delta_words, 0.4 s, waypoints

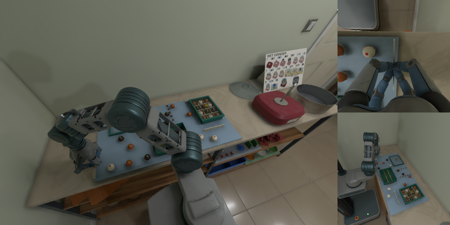R -366 645 276, -1 100 0, -89 -1 46, 3, tips 0 -11 156, 12 0 156, 0 11 156, -11 0 156. Base. Camera 704, 0 73 69, 100 0 0

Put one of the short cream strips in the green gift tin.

R right 77 up 41 away 33 tipaway 0 close 3t500516490i474500481m500474482r527500482 B500500500
